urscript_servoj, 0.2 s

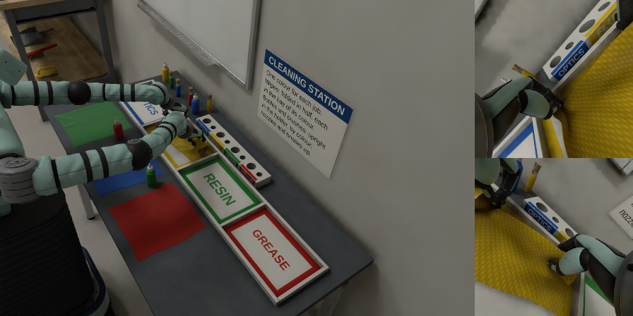R joints 94 31 -90 55 -128 53 -130, 722 -74 22, 1 11 -99, 100 -4 1, 1, tips 14 44 101, 18 53 106, 4 61 105. L joints 85 16 -47 31 58 -64 49, 754 83 21, 0 0 -100, -100 4 0, 0, tips 16 -42 101, 19 -45 106, 6 -40 102. Torso joints 172. Base. Camera 106 -1087 1066, 47 56 -68, 80 -59 7
servoj([1.6492, 0.5356, -1.5691, 0.9585, -2.2348, 0.9197, -2.2650]) # right
rq_move(252) # right
set_thumb([0.014, 0.044, 0.101]) # right
set_index([0.018, 0.053, 0.106]) # right
set_middle([0.004, 0.061, 0.105]) # right
servoj([1.4843, 0.2784, -0.8287, 0.5466, 1.0132, -1.1092, 0.8615]) # left
rq_move(255) # left
set_thumb([0.016, -0.042, 0.101]) # left
set_index([0.019, -0.045, 0.106]) # left
set_middle([0.006, -0.040, 0.102]) # left
set_torso([0.172])
set_base([0.000, 0.000, 0.0000])

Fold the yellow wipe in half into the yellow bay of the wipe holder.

servoj([1.6500, 0.5387, -1.5707, 0.9664, -2.2388, 0.9211, -2.2585]) # right
rq_move(255) # right
set_thumb([0.014, 0.048, 0.099]) # right
set_index([0.018, 0.046, 0.105]) # right
servoj([1.4738, 0.2891, -0.8294, 0.5770, 1.0098, -1.1230, 0.8794]) # left
set_thumb([0.018, -0.067, 0.084]) # left
set_index([0.015, -0.017, 0.090]) # left
set_middle([0.004, -0.034, 0.099]) # left
set_base([0.000, 0.000, 0.0001])
